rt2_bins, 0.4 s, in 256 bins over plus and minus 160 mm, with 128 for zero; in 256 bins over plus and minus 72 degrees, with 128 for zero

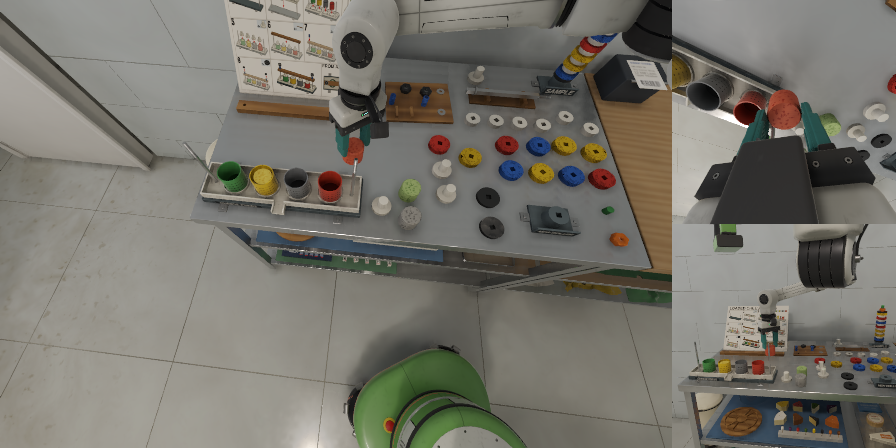R 809 -12 140, 0 0 -100, 12 -99 0, 48. Base. Head -24 69. Camera 493 172 584, 33 -15 -93, -41 -91 0

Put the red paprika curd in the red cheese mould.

0 115 159 132 127 128 136 134 128 128 128 128 128
